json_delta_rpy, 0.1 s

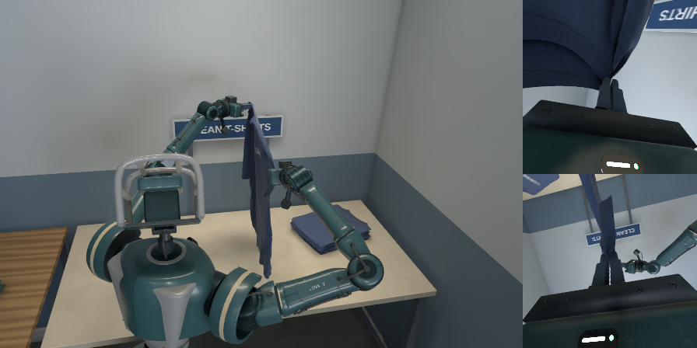R 473 -92 1436, 66 65 -38, -70 71 0, 5. L 768 195 1534, 96 -26 -12, 26 97 -1, 2. Base. Camera -596 -597 2045, 79 41 -46, 48 -88 3

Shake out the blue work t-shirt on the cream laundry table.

{"right": {"grip": 0.03}, "left": {"grip": 0.00}, "base": {"forward": -0.8, "left": 0.8, "turn_left": -0.3}}
